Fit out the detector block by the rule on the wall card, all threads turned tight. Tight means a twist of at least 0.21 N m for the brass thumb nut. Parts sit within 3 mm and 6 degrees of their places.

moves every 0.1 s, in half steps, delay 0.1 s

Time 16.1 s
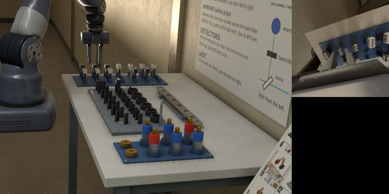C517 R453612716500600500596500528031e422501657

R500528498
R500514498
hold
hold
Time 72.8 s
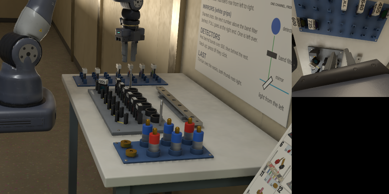C517 R490601693500600500577501563031e435500646

R552500591502526498500
R552500589502526498500
R554500591502526500500
R554500591500526500500
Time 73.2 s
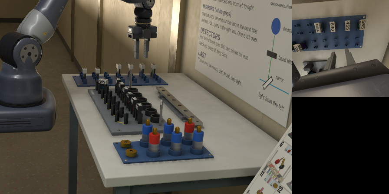C517 R502601713500600500588500547031e445511659

R550504585500524498500
R540522569502520498500
R527538545502512498500
R515536524502506500500
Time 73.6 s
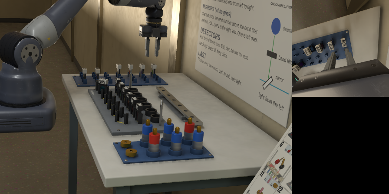C517 R513603731500600499595501531031e455529672

R506524508
R502512498
hold
hold
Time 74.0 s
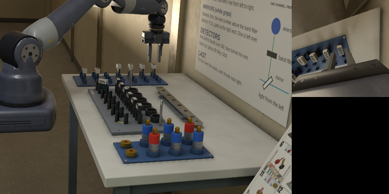C517 R515610735499600500596501528031e458535675

R498496498
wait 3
R498496496
hold
hold
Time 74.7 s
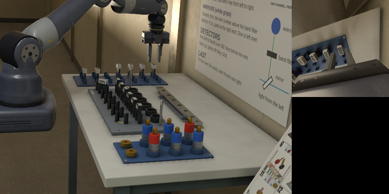C517 R515609735500600500596500528031e457535675

hold
R498514498500500498500
R500528500
R500532500
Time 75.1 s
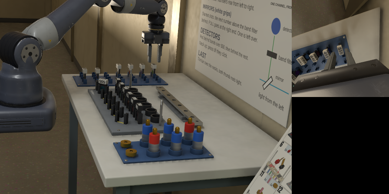C517 R515610734500600500596500528031e457535675

R500526498
R500514498
R498504498
hold
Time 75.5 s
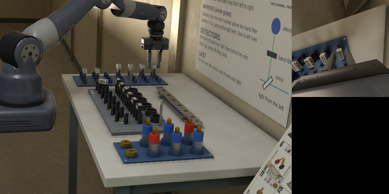C517 R515616735500600500596500528031e458537676

R498498496500500500469
hold
R500498498
hold
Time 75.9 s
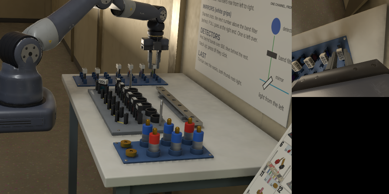C517 R515616735500600500596500528019e458537676

hold
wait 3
R498476498
R498450496
R498420494500496500500
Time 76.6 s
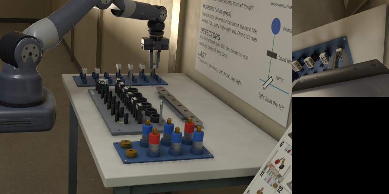C517 R515615735500600500596500528015e458537676

R496404488500490500500
R485406466500484500500
R473426441500482500500
R462454419500480500500
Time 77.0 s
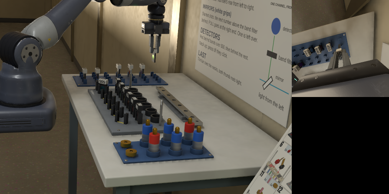C517 R514597732501600500594500535015e455528672

R458480407500478500500
R456494401500478500500
R454496399498480502500
R454496401498480502500
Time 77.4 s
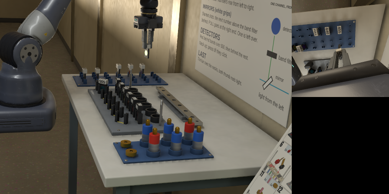C517 R505591713501600501587499549015e445510657

R456498401498480500500
R454498399500480500500
R454498401500480502500
R456498401498478502500
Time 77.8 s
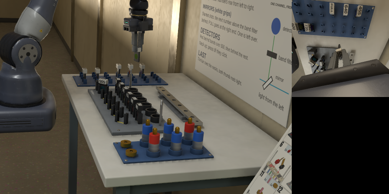C517 R495591691501600501579499562015e434499643

R456498399498478500500
R456498401498480500500
R454498401498480500500
R456498399498480500500
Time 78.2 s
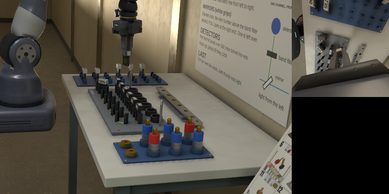C517 R486591670500600500568499573015e422493631

R456500399500480500500
R458512405500478502500
R460528413498480502500
R473546437498484500500
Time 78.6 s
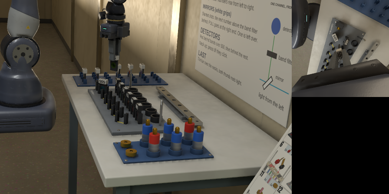C517 R476592649500600501555499583015e409490621

R485558466498490500500
R496550486
R500532496
R500514498
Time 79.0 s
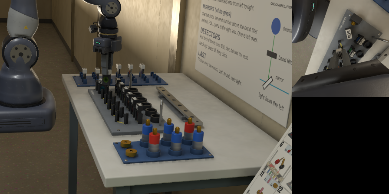C517 R471603640500600500548500588015e410490621

hold
hold
R500498500
hold
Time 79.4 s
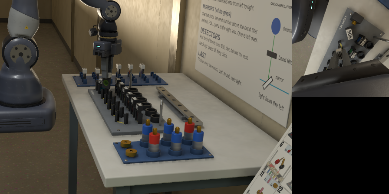C517 R471605640500600500548500588015e412490621

hold
R502500500
R502502502
hold
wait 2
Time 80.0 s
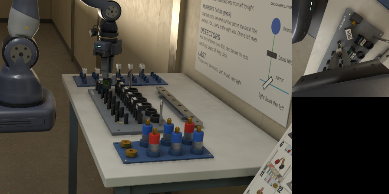C517 R472605640500600500548500588015e412490621

R500502498
R500508498
R500516500
R500522500
R500530500
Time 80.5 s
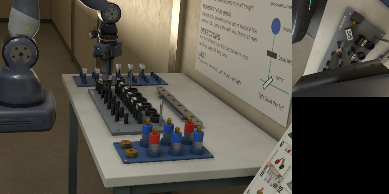C517 R472608640500600500548500587015e414490622

R500536500
R500532500
R498522498
R498510498
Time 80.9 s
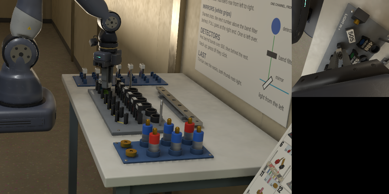C517 R472615640500600500548500587015e420491624

hold
R500502500
hold
R500502500500498500516
hold
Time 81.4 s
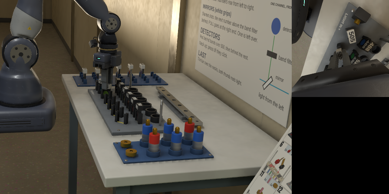C517 R472615640500600500548500588017e421492624

hold
hold
hold
hold
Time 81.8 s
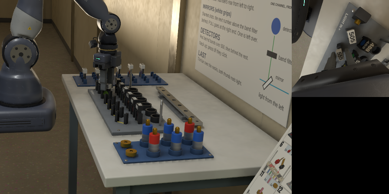C517 R472616640500600500548500588031e421492624

R500478498
R498456502500502500500
R490438516500508500500
R483432534500514500500
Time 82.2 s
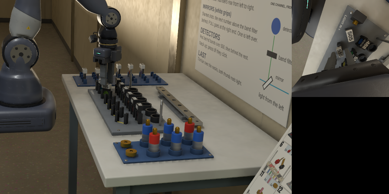C517 R471609641500600500549500587031e417491623

R473452557500524500500
R464478575502532500500
R460496583502534500500
R458500583502534500500
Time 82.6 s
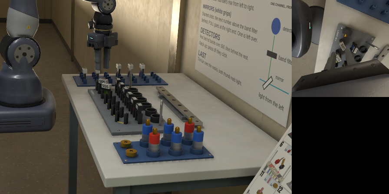C517 R465601654501600500565500576031e408490621

R458502585502536502500
R458502585502536502500
R458502587502536502500
R458500585502536500500
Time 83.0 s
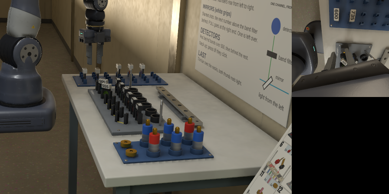C517 R456601673500600500583500556031e409490625

R460502583502536500500
R460508581502534502500
R468526567502526502500
R477542545502518500500
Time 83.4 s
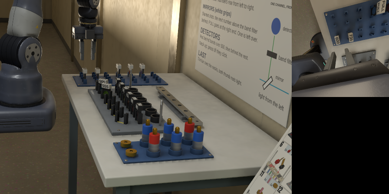C517 R448602691500600500594500534031e412491633

R489540522
R496528508
R500512500
hold
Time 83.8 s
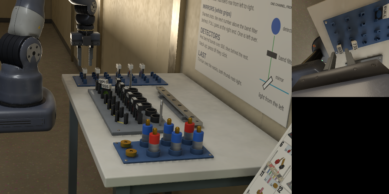C517 R445609695500600500596500528031e415493641

hold
hold
R500516498500502502500
R498530498
R500534500
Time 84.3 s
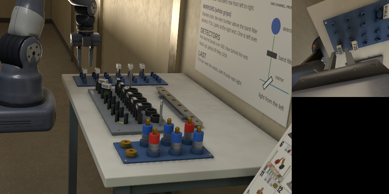C517 R445611695500600500596500528031e416494642

R500530500
R500518498
hold
hold
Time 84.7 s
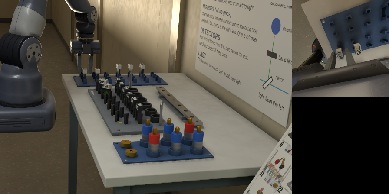C517 R445617695499600500596501528031e418495646

R500498498500500500469
hold
hold
hold
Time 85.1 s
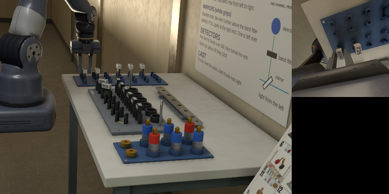C517 R445617695499600500596501528021e418495646

hold
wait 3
R500476498
R500448498
R502416494500492500500
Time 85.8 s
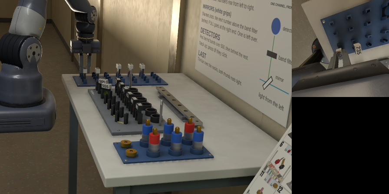C517 R445615695499600500596501528015e417495645

R506400486500484500500
R517408460500478500500
R530430429498474500500
R542460407498472500500
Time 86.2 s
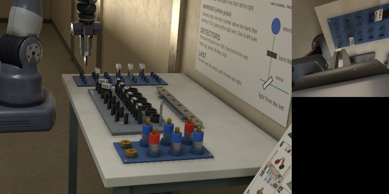C517 R447596692500600501593500537015e411491631

R548486397498470500500
R548498393498470500500
R546500393498472498500
R547502389498470498500
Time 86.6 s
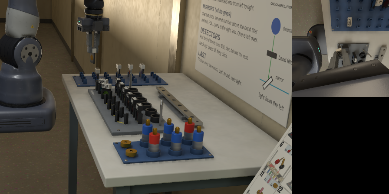C517 R456591671499600501582500557015e405490620

R548502391498470500500
R548502393498470500500
R550502391498470498500
R548512393498470498500
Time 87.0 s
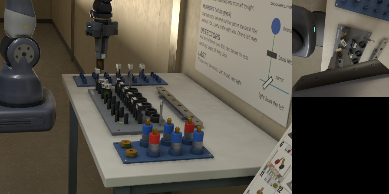C517 R466591648499600501568500574015e401490617

R544524399496472500500
R532546425496476500500
R521564454498482500500
R509558478
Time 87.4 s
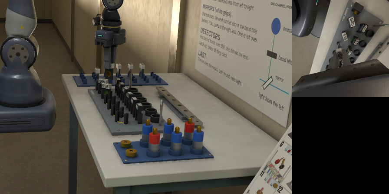C517 R475596629500600501552500586015e406490619

R502538492
R500518498
hold
hold
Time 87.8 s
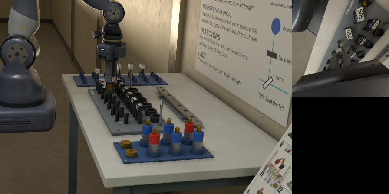C517 R476605626500600500549500587015e414490619

hold
R498504498
R498510498
R500516500
R500522500
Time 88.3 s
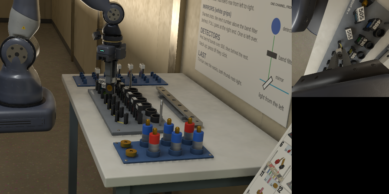C517 R476606626500600500549500587015e414490620

R500532500
R500538500
R500532500
R500520500
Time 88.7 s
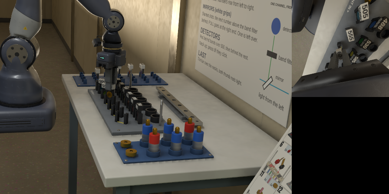C517 R476612626499600500549500587015e420491620

R498510500
hold
hold
R498500498500498500516
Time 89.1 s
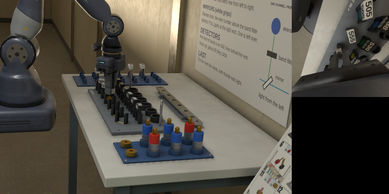C517 R476615626500600500549500587015e423492620

hold
hold
R500500500
hold
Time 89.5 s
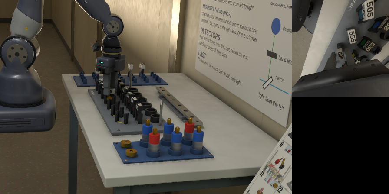C517 R476615626500600500548500588031e423492620

hold
hold
hold
R500478500
R500456502500502500500
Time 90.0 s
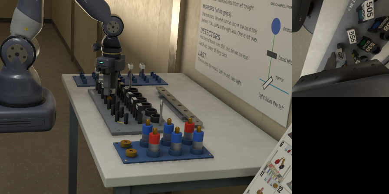C517 R476615626500600500548500588031e423492620

R502436520500506500500
R507430542500510500500
R510454572500516500500
R512482594502520500500
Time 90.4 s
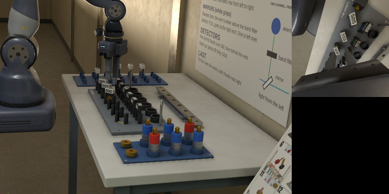C517 R477602632500600500553500585031e413490620

R514498604502522500500
R514500606502524500500
R512502606502524500500
R514502606502524500500
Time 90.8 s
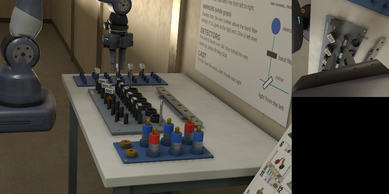C517 R480601655500600500567500575031e418491625

R514500604502524500500
R514500604502524500500
R512502606502524500500
R512502604502524500500
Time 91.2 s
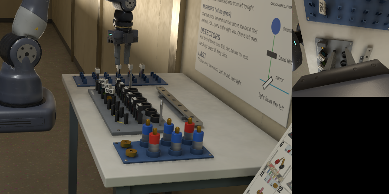C517 R483601677500600500579500562031e426494635

R514502604502522500500
R514500604502522500500
R514500606502524500500
R512500604502524500500
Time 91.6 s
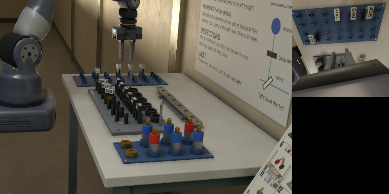C517 R486601700500600500588500547031e433500647

R512502602502522500500
R512506598502522500500
R510522576500518500500
R507538552500512500500
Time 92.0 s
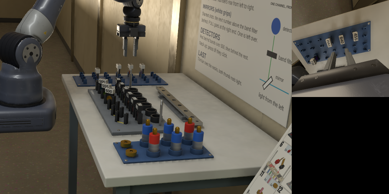C517 R489602722500600500595500531031e439509661

R503538524
R500526508
R500512500
R500502498502500498500
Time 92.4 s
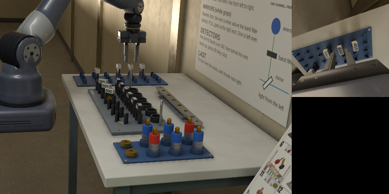C517 R490609727499600499596501528031e442515668

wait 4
R498498496
hold
hold
hold
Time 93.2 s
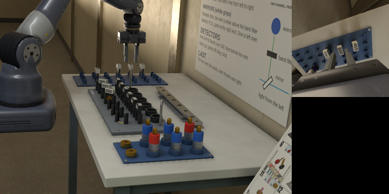C517 R490609727500600500596500528031e442515668

R500512496
R500528496
R500532498
R500528498
R500516498
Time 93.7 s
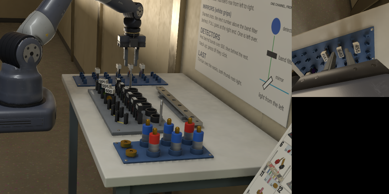C517 R490614727500600500596500528031e443517669

hold
hold
R498498498500500502469
hold
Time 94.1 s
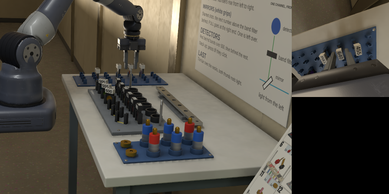C517 R490617727500600500596500528031e444517669

hold
hold
hold
hold
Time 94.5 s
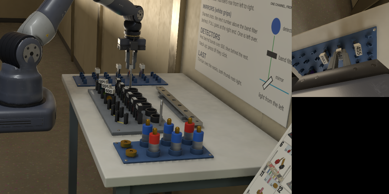C517 R490617727499600500596501528015e444518670

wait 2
R500476498
R500450496
R498422494502496498500
R498406488500490500500
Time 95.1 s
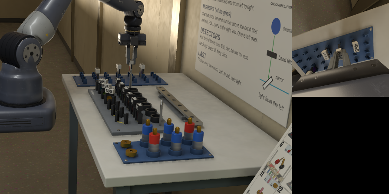C517 R490610727500600500596500528015e443516668

R495406464500486500500
R495424434500484500500
R492452408500482500500
R492480398498480500500
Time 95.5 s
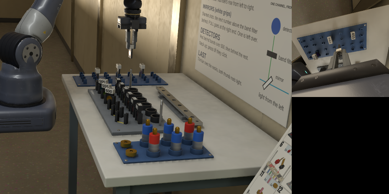C517 R489592717500600501592500539015e437507659

R492494392498480500500
R490498392498482500500
R489498388500482500500
R492498390500482500500
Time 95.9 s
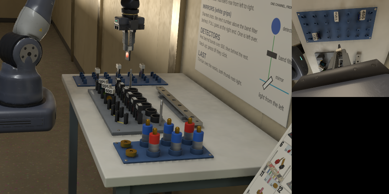C517 R487591694500600500586500551015e431498645

R492498390498482500500
R492500390498480500500
R492500390498480500500
R492498392498482500500
